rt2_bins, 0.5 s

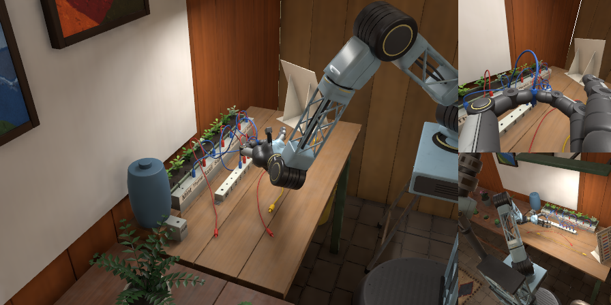R 682 204 1012, 66 -74 -14, -74 -67 0, 4, tips 0 -16 157, 30 99 175, 0 11 159, -30 95 176. Base. Camera 168 1403 1750, 40 -76 -51, -90 -44 -3

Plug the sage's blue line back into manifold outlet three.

0 186 117 52 118 119 121 255 128 128 128 128 128 128 128 128 128 128 128 128 128 128 128
